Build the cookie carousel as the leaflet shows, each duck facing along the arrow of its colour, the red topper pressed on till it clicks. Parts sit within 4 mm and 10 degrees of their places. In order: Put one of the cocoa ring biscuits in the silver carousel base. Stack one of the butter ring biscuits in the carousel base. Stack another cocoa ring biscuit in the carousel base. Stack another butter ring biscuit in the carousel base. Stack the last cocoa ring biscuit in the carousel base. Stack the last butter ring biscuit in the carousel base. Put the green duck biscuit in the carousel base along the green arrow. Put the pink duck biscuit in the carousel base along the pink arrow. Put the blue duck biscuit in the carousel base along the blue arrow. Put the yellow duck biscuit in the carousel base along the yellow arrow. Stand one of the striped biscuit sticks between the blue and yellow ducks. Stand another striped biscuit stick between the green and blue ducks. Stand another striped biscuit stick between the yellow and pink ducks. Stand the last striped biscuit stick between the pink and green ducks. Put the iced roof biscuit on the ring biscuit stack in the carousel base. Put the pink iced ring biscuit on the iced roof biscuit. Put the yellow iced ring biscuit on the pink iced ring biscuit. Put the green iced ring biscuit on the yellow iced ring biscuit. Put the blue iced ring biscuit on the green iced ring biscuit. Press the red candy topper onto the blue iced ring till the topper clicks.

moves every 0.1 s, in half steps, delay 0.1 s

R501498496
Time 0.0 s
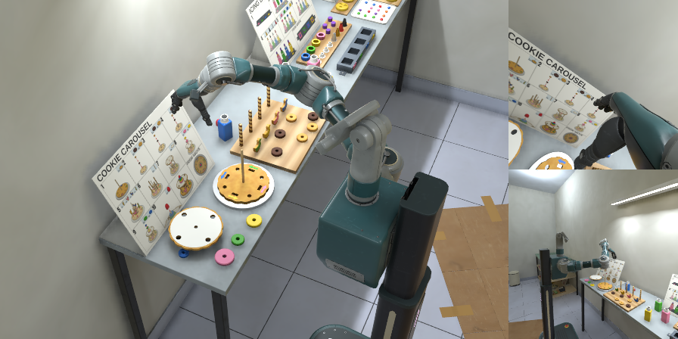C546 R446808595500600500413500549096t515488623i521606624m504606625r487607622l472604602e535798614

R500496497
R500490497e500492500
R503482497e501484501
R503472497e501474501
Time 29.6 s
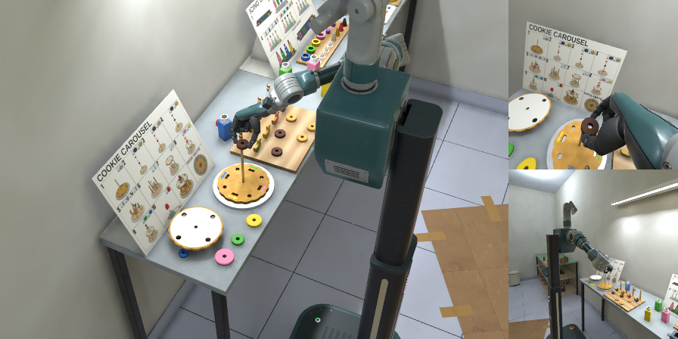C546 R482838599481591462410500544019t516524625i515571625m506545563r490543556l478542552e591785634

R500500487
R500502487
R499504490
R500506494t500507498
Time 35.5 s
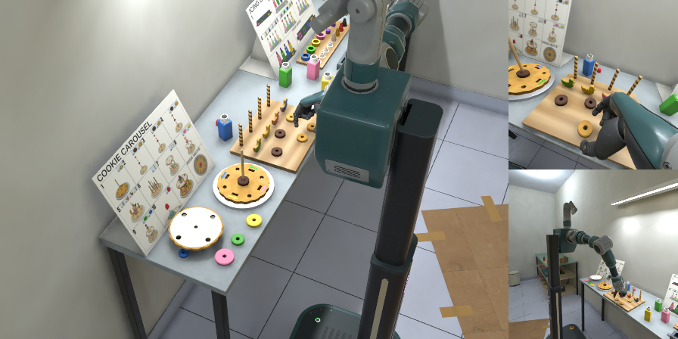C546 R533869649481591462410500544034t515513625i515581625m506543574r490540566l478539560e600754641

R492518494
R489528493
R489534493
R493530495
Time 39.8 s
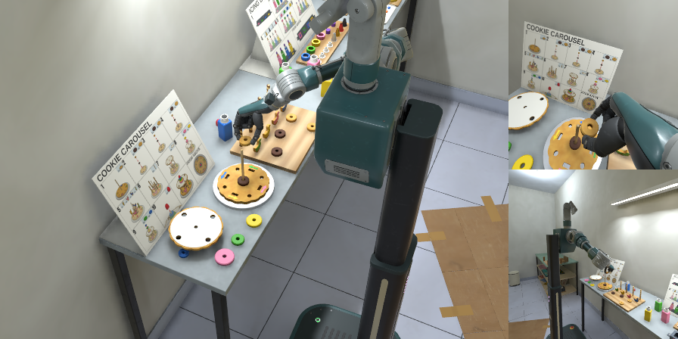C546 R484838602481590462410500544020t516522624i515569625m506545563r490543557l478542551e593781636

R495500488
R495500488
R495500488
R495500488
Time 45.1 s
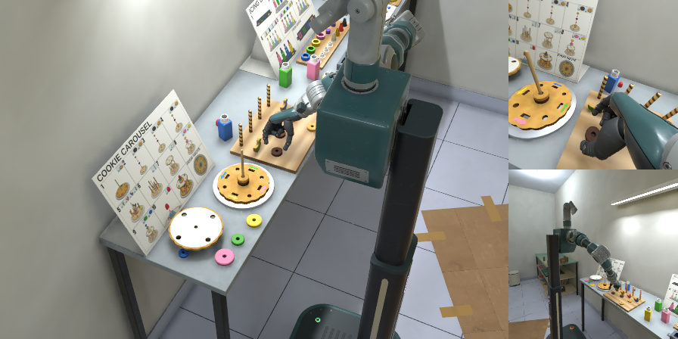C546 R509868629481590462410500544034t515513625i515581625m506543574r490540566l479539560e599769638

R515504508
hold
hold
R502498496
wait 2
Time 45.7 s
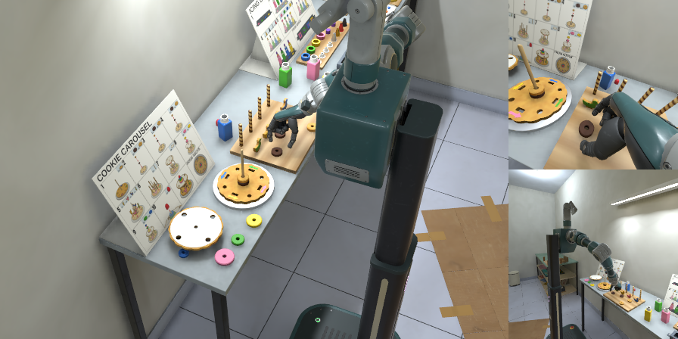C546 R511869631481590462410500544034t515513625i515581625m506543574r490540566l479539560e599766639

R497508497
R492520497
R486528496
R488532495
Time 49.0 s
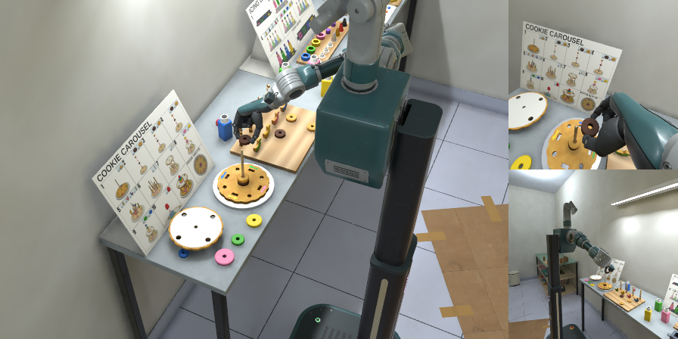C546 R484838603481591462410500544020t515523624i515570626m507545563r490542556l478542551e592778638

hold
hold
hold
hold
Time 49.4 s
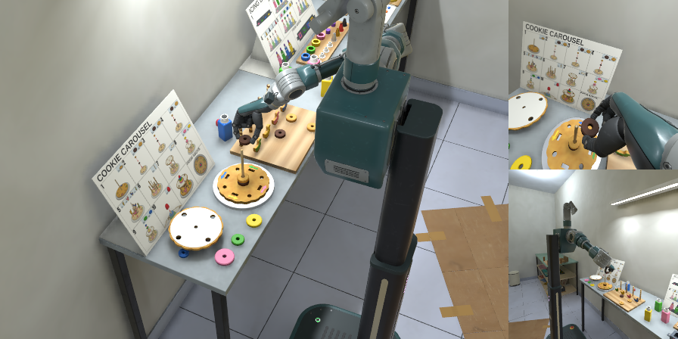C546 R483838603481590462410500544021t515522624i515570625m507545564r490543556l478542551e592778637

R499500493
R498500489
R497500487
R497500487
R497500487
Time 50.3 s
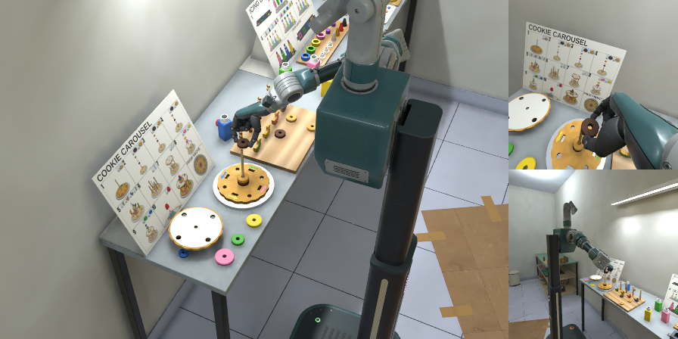C546 R482838600481590462410500544021t515522624i515570625m507545564r490543556l478542551e590782636

R497500487
R495500488
R497500490
R499502490
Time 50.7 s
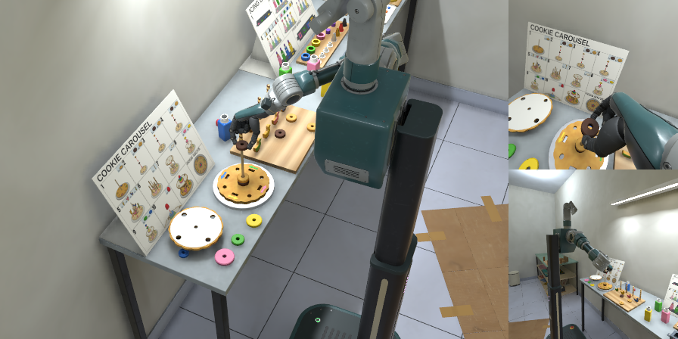C546 R481839598481590462410500544021t515522624i515570625m507545564r490543556l478542551e589785635

R499506490
R500508494
R500508497
R500510497
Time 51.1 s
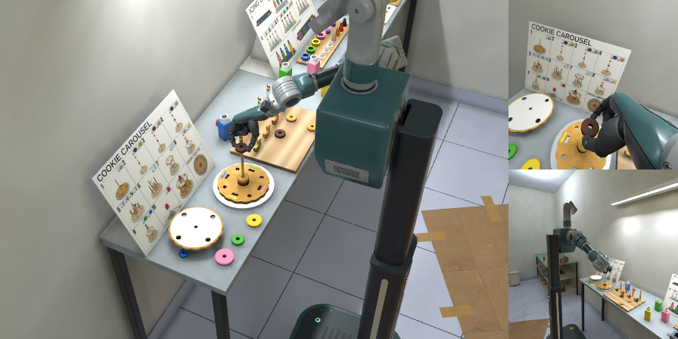C546 R481840596481590462410500544021t515522624i515570625m507545564r490543556l478542551e589786634

R500510497
hold
hold
hold
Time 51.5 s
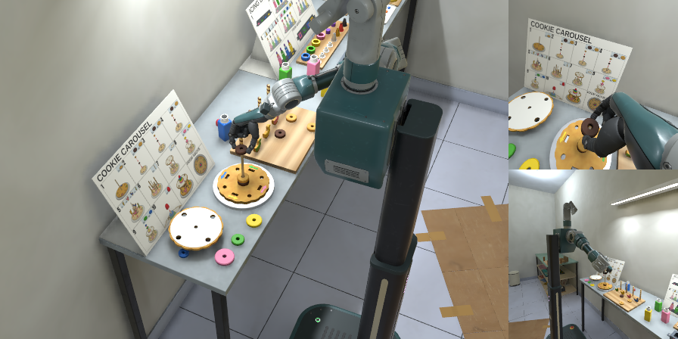C546 R481842596481590462410500544021t515522624i515570625m507545564r490543556l478542551e589787633

R502514496t502507499l500500501
R502532496
R502550499
R502564499
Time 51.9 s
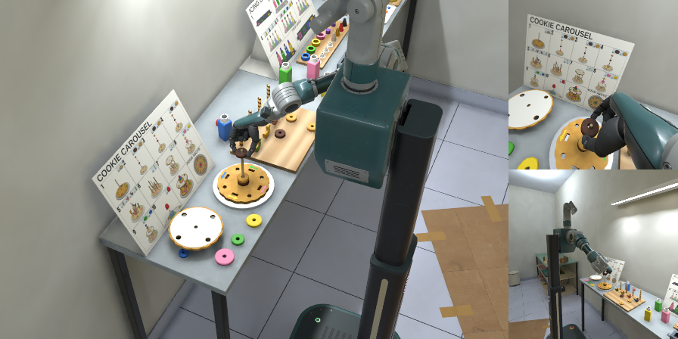C546 R481846596481590462410500544021t516522624i515570625m507545564r490543556l478542552e589789632

R500574497
R500574497
R502562499t500509499i501492499l501500500
R503550497t500511498i501491498m500500499
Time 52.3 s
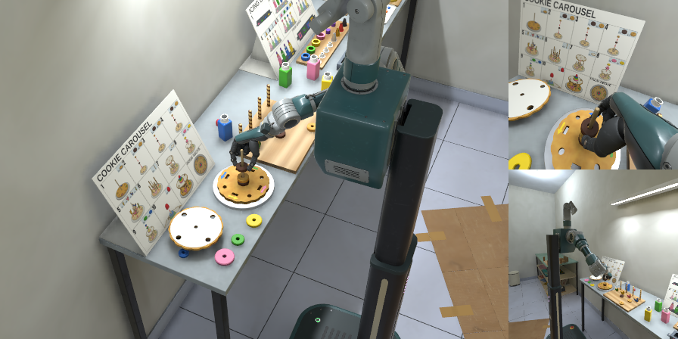C546 R481862596481590461410500544021t516522624i515570625m507545564r490543556l478542552e589796627

R500536497t500509499i501492499l500500499
R500522497t501507499i501494499
hold
Rm500500501l501500500
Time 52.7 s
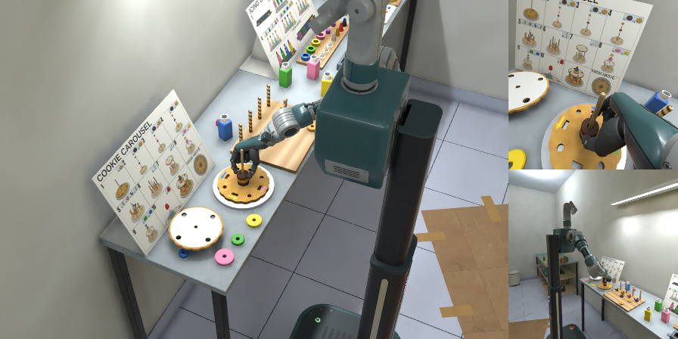C546 R481869596481590462410500544020t515522624i515570625m507545563r490543556l478542551e588800624

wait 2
Rt500504499i500497499
R500500497t500501500i500499500m500500499l499500500
Rt500499500i500501500
Rt500498500i500502500
Rt500498500i500502500
Rt500497500i500503500
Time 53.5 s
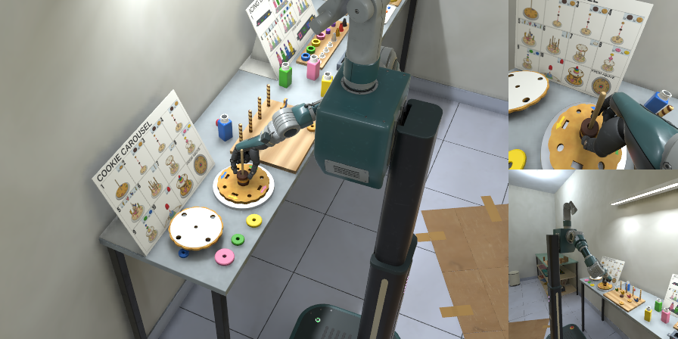C546 R481869596481590462410500544023t515520624i515572625m507545563r490543556l477542551e588800624

Rt500495500i500506500m500499504r500498503l501500501
Rt500496500m500498507r500497504l502497503
Rm500498507r500498507l501498506
Rm500500506l501499504
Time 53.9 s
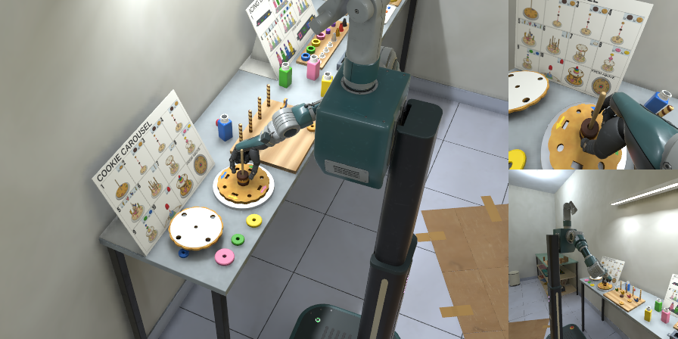C546 R480869596481590462410500544030t515516624i515577625m507544567r490541559l478541552e588800624

R505490503m500501505r500500504l500500502
R510474515l500500502
R527470535t500498500i500503500r500500502
R551480554r500500502
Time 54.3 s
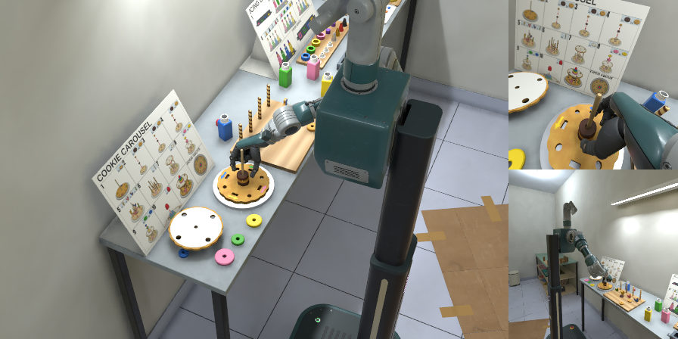C546 R481867598481590462410500544031t515515624i515578625m507544574r490540564l478539557e589798625

R568494568t500498500l501500502
R575500573
R575504573
R575504572
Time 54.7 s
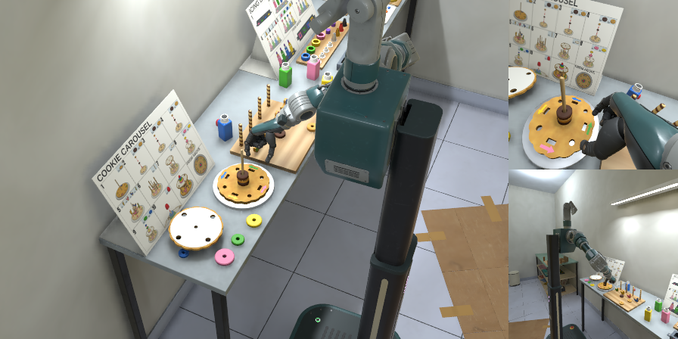C546 R495865612481590462410500544034t515513624i515581625m507544574r490540566l479539559e597782633

R577504574
R577504574
R577504574
R578504573
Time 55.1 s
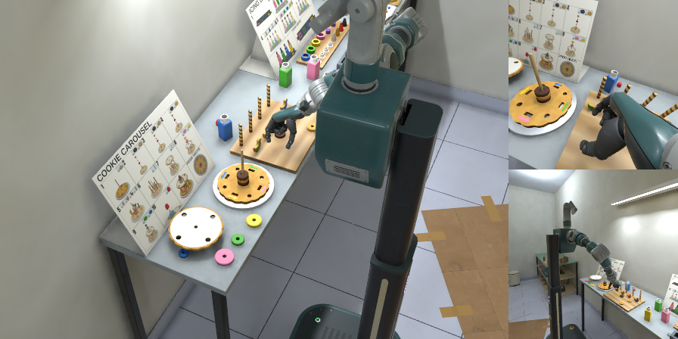C546 R511866629481590462410500544034t515513624i515581625m507544574r490540566l479539559e601765638

R578504573
R577504574
R575504573
R574506568
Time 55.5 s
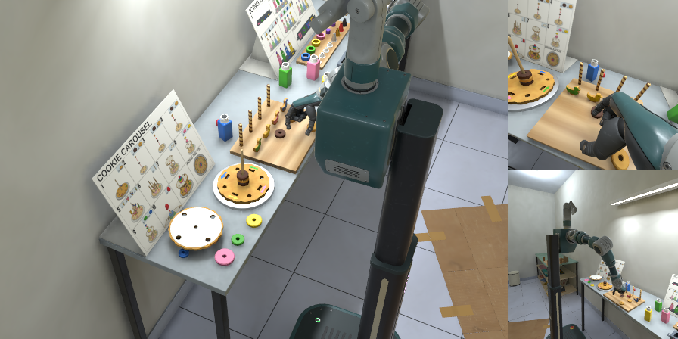C546 R528867646481590462410500544034t515513624i515581625m507544574r490540566l479539559e599754641

R562506555
R544506536
R525504520
R512502508
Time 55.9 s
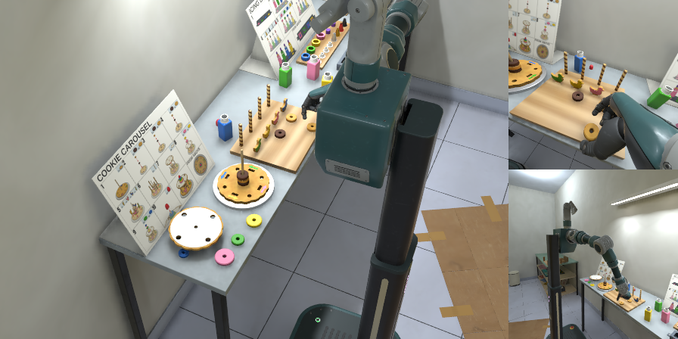C546 R541869659481590462410500544034t515513624i515581625m507544574r490540566l479539559e599754642

hold
R500498497
hold
hold
R496506498
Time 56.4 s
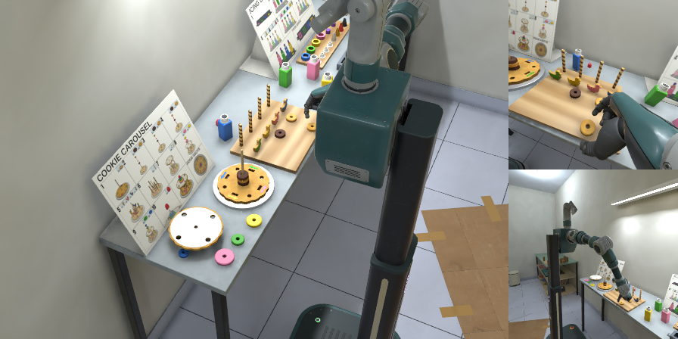C546 R543869661481590462410500544034t515513624i515581625m507544574r490540566l479539559e600755641

R489516499e515538487
R486526499e513548484
R489532499
R489528499
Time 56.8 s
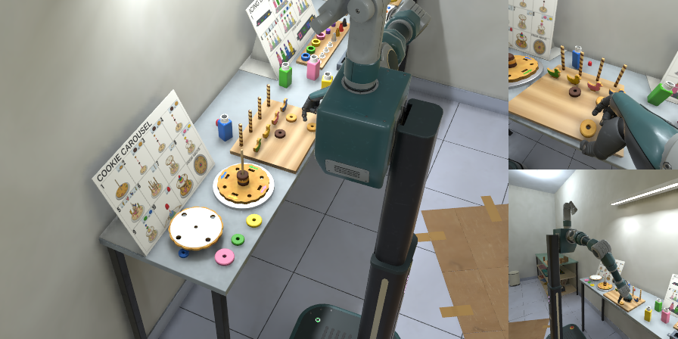C546 R540874661481590462410500544034t515513624i515581625m507544574r490540566l479539559e601761639

R497522497
R500510497
hold
R500498497
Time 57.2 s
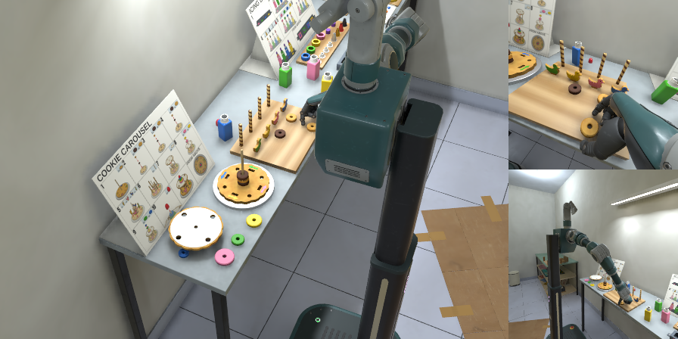C546 R540878661481590462410500544034t515513624i515581625m507544574r490540566l479539559e601767638

Rt500503500i500497500
Rt500509500i500492500
Rt500512500i500488500
Rt500504500i500494500
Rt500505499i500495499m500500499r500500499l500500499
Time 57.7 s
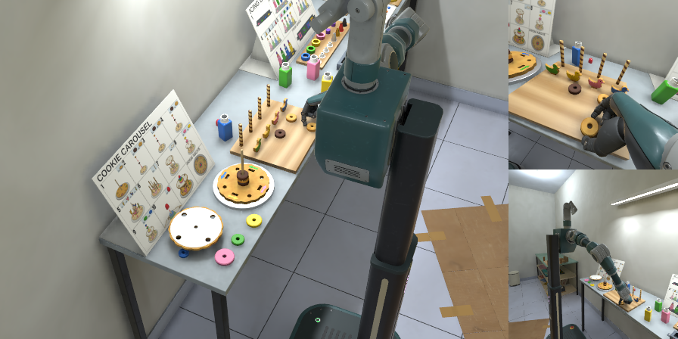C546 R539878661481590462410500544021t515522625i515572625m507544574r490540566l479539559e601767638

Rt500511498i501490498m500500497r500500497l500500498
Rt501517496i502484496l500500497
Rm500500497r500500497
R499494496t501517496i502483496m500500497r500500497l501501498
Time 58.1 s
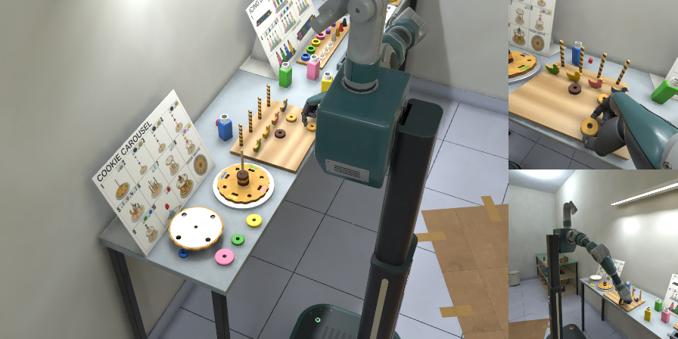C546 R539878661481590462410500544019t515524624i515570625m507544571r490540564l479540557e601767638

R495480491m500500497r500500497l501501498
R486464483m500500497r500500497l501501498
R466458460i502484496m500500497r500500497l500500498
R445456439
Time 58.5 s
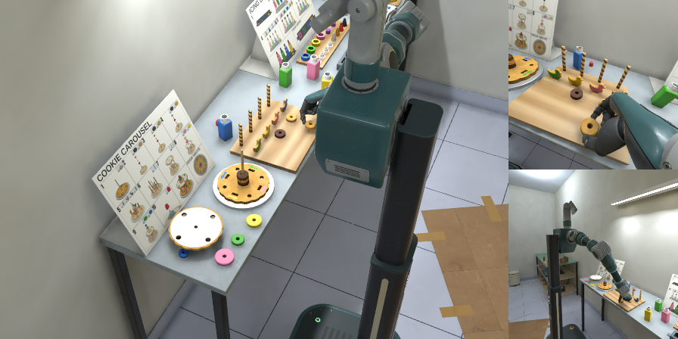C546 R537873659481591462410500544018t515524624i515570625m507544567r490540560l479541554e601763639

R436454428m500500497r500501497l500500498
R433452425
R433452425
R433452425m500501498r500501499l500501499
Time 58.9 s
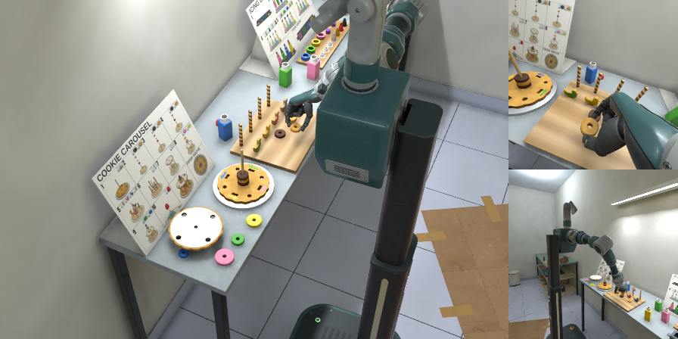C546 R522864644481591462410500544018t515524624i515570625m507544564r490541557l479541552e599754641

R435450427
R435450427
R435452427r499501499
R432452427
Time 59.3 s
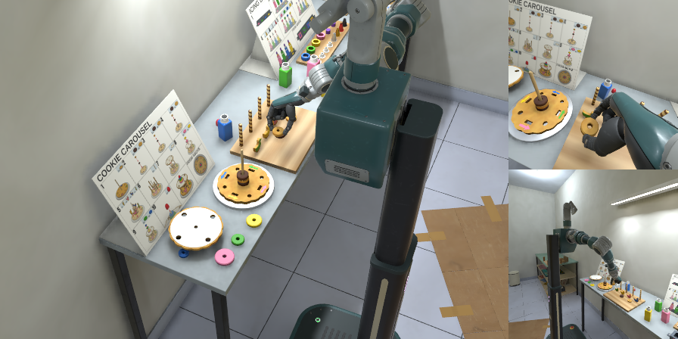C546 R508853628481591462410500544019t515524624i515570625m507545562r490542556l478542551e601755641

R432454427
R433454428e487564488
R436456428e480570486
R441462434e472574482
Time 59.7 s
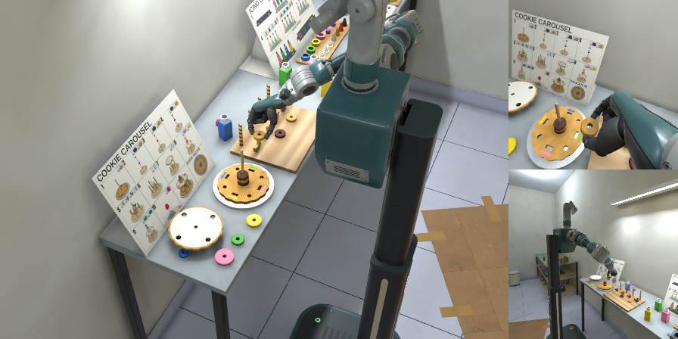C546 R493843613481591462410500544019t515524624i515570625m507545562r490542556l478542551e600768638

R456474448e474560485
R473484465501500502500e480538488
R486492480e489518493
R495498491
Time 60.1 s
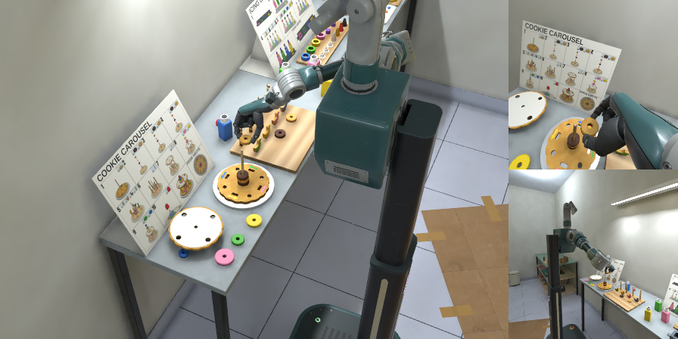C546 R484838603481591462410500544019t515524624i515570625m507545562r490542556l478542551e594782634

R499500496
hold
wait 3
R500500494
R499500490
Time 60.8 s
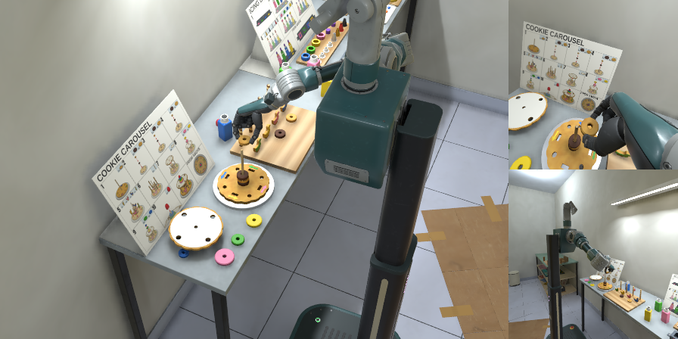C546 R483838603481591462410499544019t515524624i515570625m507545562r490542556l478542551e594783634

R497500487
R497500487
R497500487
R497498487
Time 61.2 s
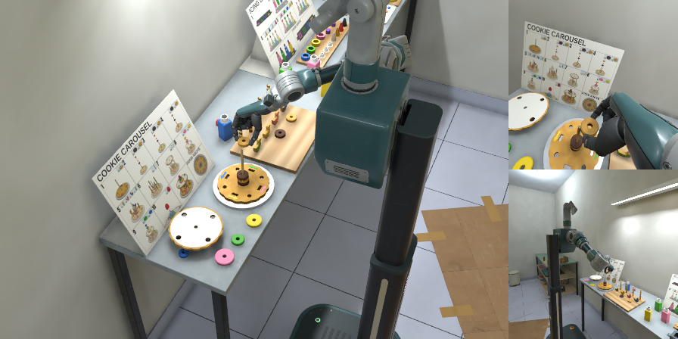C546 R483838601481591462410500544019t515524624i515570625m507545562r490542556l478542551e593785633

R497498487
R498500486
R498500486
R497500487
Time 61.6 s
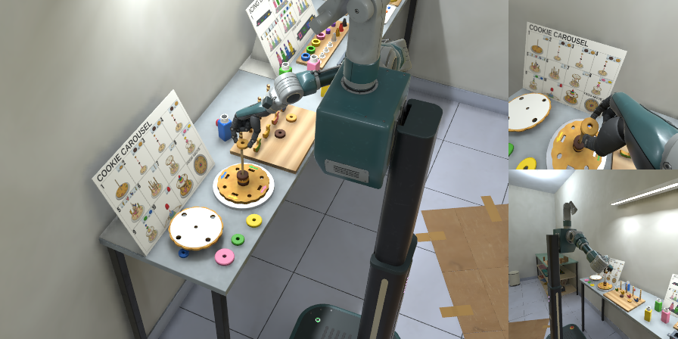C546 R482838599481591462410499544019t515524624i515570625m507545562r490542556l478542551e592788632

R497502487
R498504489
R501506492
R502508496
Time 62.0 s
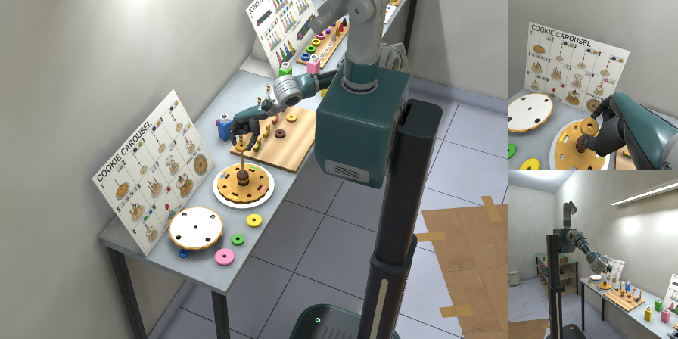C546 R481839597481591462410499544019t515524624i515570625m507545562r490542556l478542551e591790631

R500510497
R500510497
R500508497
hold
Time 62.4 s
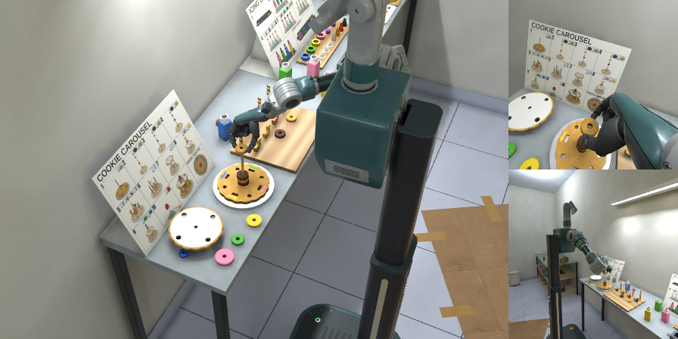C546 R481841596481591462410499544019t515524624i515570625m507545562r490542556l478542551e591791630

hold
hold
R500518497
R500540497
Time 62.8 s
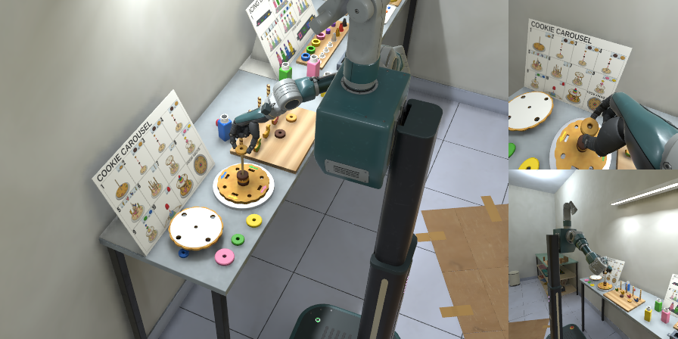C546 R481842596481591462410499544019t515524624i515570625m507545562r490542556l478542551e591792629

R502560496
R503574497
R502576499
R502568499
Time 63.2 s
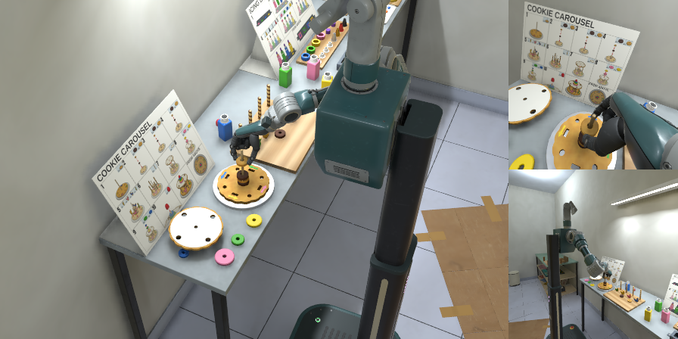C546 R481856596481591462410500544019t515524624i515570625m507545562r490542556l478542551e592797625

R502548496
R502528496
R502512499
Rt502514497i502487497r500501500
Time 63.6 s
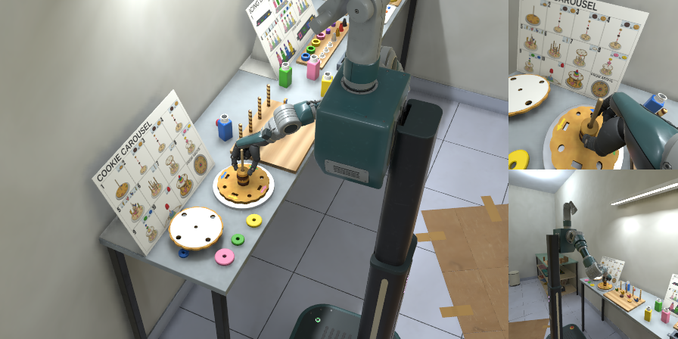C546 R481866596481591462410500544019t515524624i515570625m507545562r490542556l478542551e591801621

Rt501509498i501492498l500500499
R500498497t501507499i501494499
Rt500505499i500495499l501500500
Rt500502500i500498500l500500501
Rt500499500i500499500
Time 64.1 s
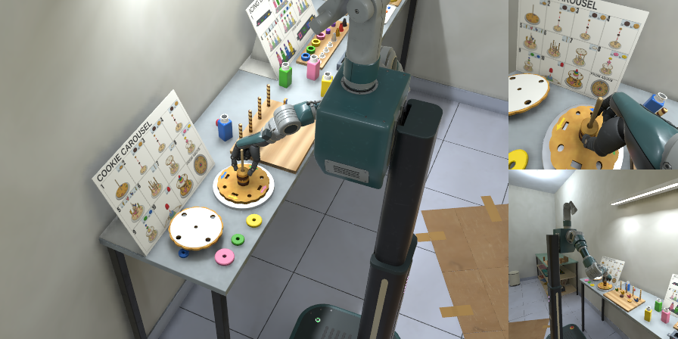C546 R481866596481591462410499544020t516523624i515571625m507545562r490543556l478542551e591802621

Ri500501500
Rt500499500i500501500
Rt500498500i500502500
Rt500494500i501505500m500499502r500499501l501500501
Ri500506500m500499506r500499502l500500503
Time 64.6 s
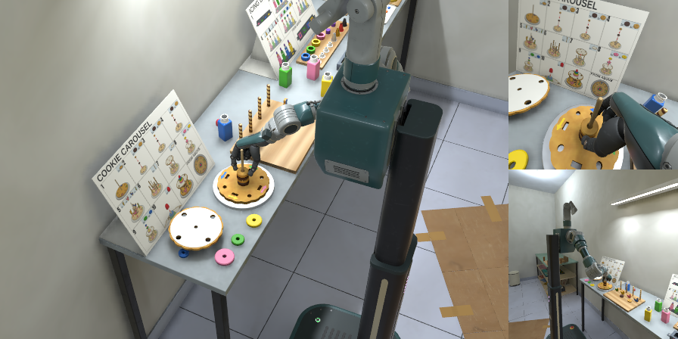C546 R481866596481591462410499544024t515520625i515573625m507545562r490543556l478542551e591802621

Ri500504500r500497504l501498505
Rm500500506r500498507l500499503
R502496499m500500506l501498504
R507484508500502500500r500500504
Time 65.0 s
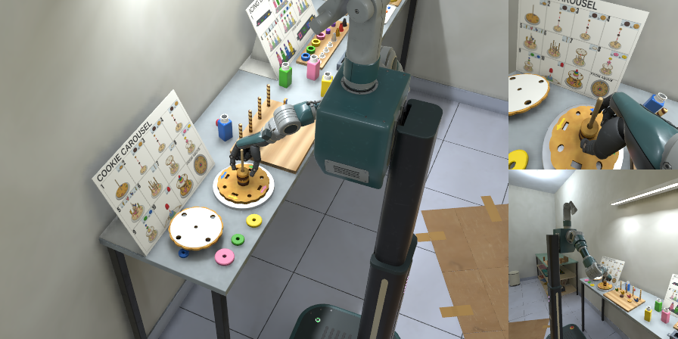C546 R481866596481591462410499544031t515516624i515578625m507544570r490540562l478540556e591802621

R515472524500506500500t500498500i500502500m499500503r500500502l501499503
R532476549502520499500t500497500i500503500r500500502
R547488570500538500500
R556498581500548500500e563490472
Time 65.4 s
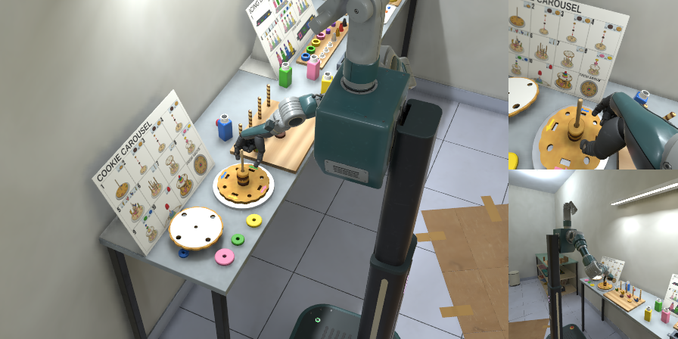C546 R486861605477591465416500554034t515513624i515580625m506544574r490540566l479539559e595798623

R556502584500552500500
R556502587500554500500
R557504588500554500500
R557510588503554500500
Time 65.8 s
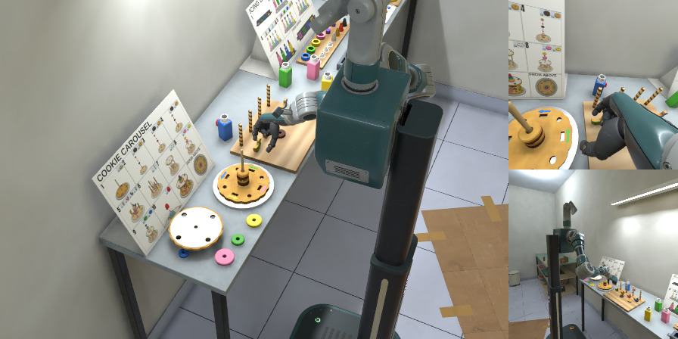C546 R498861624465590475442500582035t515513624i515581625m506544574r490540566l479539559e608797614

R556516587503554500500e522528442
R553522581502554499500e507530447
R548526575500550500500
R533526554500536500500
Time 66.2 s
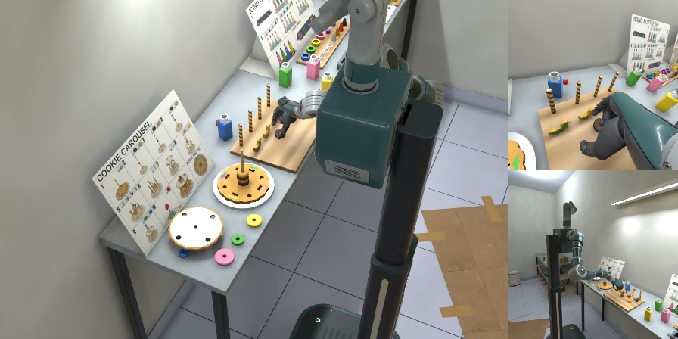C546 R509865644458590491478500598035t515513624i515581625m506544574r490540566l479539559e613803603

R520522530502522499500
R509512513502512499500
R501504504
R500500500
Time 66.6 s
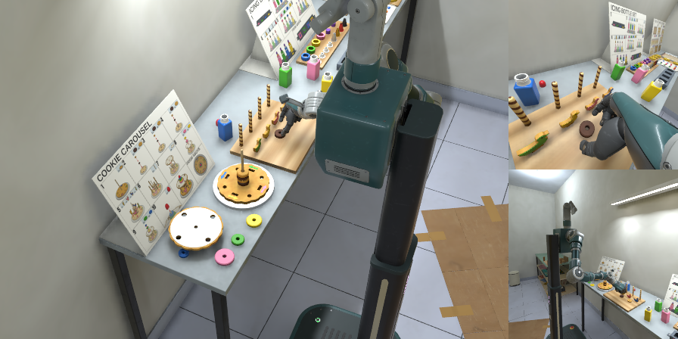C546 R513869650458591497493500600035t515513624i515581625m506544574r490540566l479539559e612807596

hold
hold
R497510503
R495520507
R494530508
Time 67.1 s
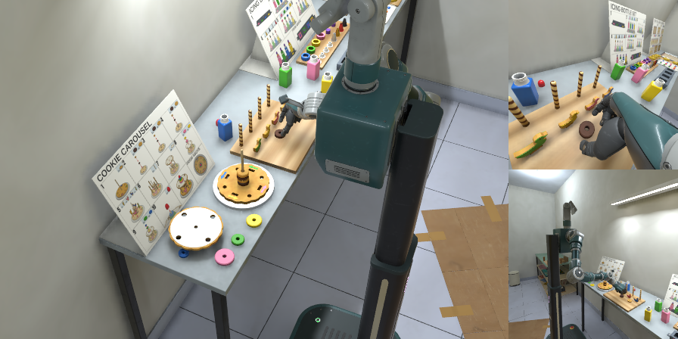C546 R513871651458591497493500600035t515513624i515581625m506544574r490540566l479539559e611808596

R494536508
R495530504
R499522498
R500512497
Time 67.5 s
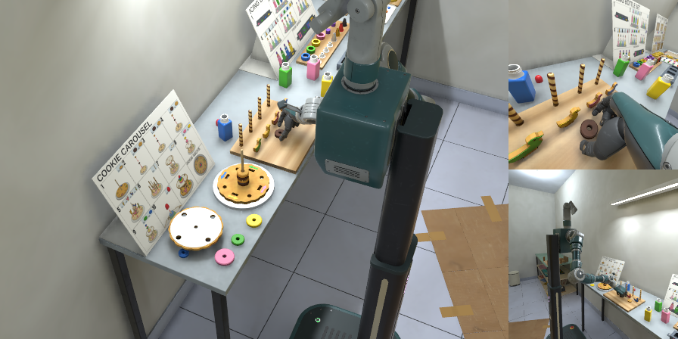C546 R512877653458591497493500600035t515513624i515581625m506544574r490540566l479539559e607811596

hold
hold
R500500500t499504500i500497500
Rt499509500i500492500
Rt499513500i500488500
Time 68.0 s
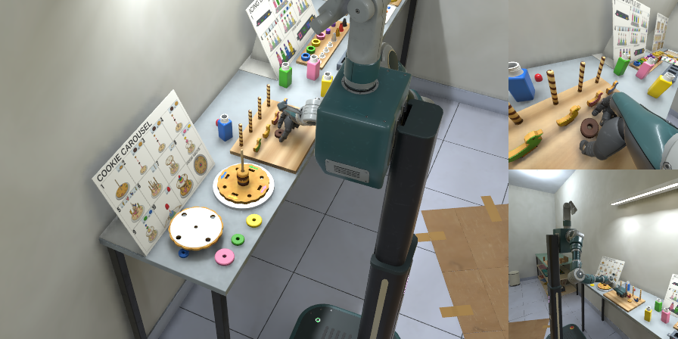C546 R512878653458591497493500600033t516514625i515579625m506544574r490540566l479539559e607811595

Rt499512500i500489500
Rt499504499i500496499
Rt500509498i501491498m501500498r500500498l500501498
Rt501515496i502485496m501500497r500500497l501500497
Rt500511498i501489498m500500497r500500497l501501497
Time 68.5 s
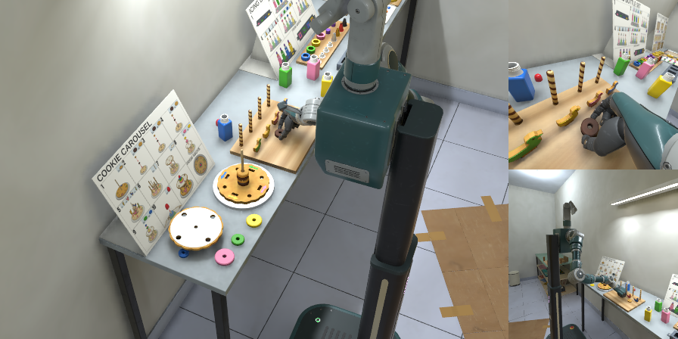C546 R512878653458591497493500600020t516522624i515570625m506544573r490540566l478539559e607811595

R500496497t499506499i500495499m500500497r500500497l501501498
R498480494m500500497r500500497l501500498e509490511
R497460490500498500500t500506499m500500497r500500497l500500498
R488440474500494500500i501494499m500500497r500500497l500500498
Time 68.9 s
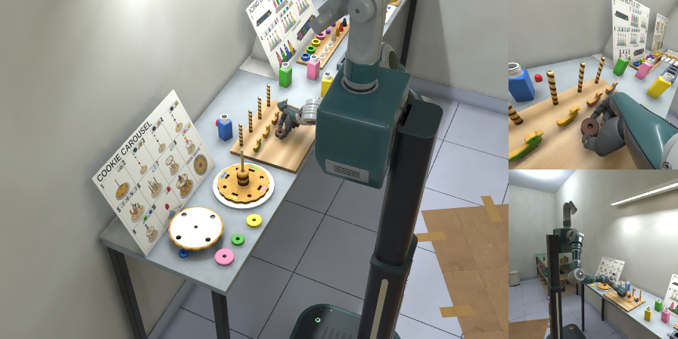C546 R512877653458591497493500600019t515523624i515570625m506544569r490540562l479540555e607810596

R481428453500492500500
R474430436500490500500i501493499m500500497r500501498l500501498e515488505
R469438424500488500500t501508498i501491498m500500497r500501498e507496502
R467448418500488500500t501510498i501489498l500501498e498504494
